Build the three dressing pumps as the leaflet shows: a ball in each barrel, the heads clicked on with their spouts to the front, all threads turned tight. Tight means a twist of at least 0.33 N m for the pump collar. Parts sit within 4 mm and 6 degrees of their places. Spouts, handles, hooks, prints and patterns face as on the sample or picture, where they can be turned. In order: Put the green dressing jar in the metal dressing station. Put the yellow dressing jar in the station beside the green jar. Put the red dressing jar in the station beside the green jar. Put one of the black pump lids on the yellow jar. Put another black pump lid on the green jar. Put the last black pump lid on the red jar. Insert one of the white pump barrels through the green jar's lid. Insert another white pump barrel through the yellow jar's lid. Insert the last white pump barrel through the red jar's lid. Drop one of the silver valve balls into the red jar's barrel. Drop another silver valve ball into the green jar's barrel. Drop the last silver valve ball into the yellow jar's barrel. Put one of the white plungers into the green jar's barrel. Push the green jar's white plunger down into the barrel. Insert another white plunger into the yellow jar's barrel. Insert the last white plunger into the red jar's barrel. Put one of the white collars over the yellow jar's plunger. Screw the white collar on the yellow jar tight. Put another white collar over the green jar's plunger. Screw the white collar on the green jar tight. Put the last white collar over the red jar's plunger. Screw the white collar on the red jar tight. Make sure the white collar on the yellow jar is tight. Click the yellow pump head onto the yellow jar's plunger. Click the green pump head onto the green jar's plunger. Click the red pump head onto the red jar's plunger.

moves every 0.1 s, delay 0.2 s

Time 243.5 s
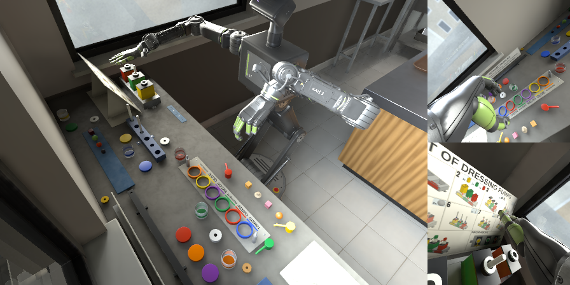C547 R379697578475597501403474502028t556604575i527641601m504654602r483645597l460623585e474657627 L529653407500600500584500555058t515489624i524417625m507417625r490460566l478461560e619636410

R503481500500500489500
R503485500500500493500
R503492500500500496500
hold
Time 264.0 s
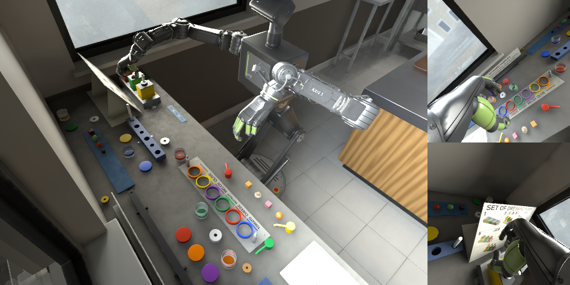C547 R395681524499600500401499516013t518527606i517567608m506543574r490540566l478539560e456645587 L529653407501600500584500555058t515489624i524417625m507417625r490460566l478461560e619636410

R496524475e500508472
R498537489
R500542499
R501536503499500500500
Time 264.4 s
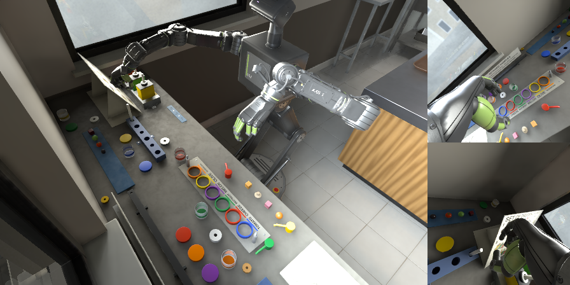C547 R392685507501600500402501521013t518527606i517567608m506543574r490540566l478539560e454645569 L529654406501600500584500555058t515489624i524417625m507417625r490460566l478461560e619636410

R500525503
R501512501
hold
hold
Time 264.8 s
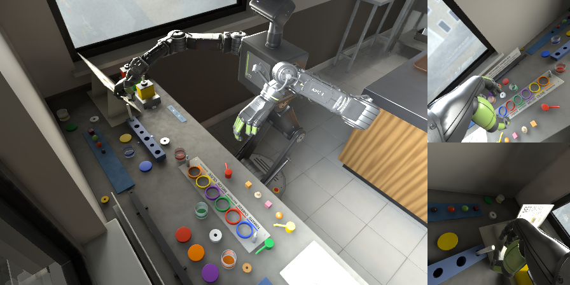C547 R391701507501600500402501522013t518527606i517567608m506543574r490540566l478539560e454653569 L529653407501600500584500555058t515489624i524417625m507417625r490460566l478461560e619636410

hold
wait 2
R500499502
R499499502
hold
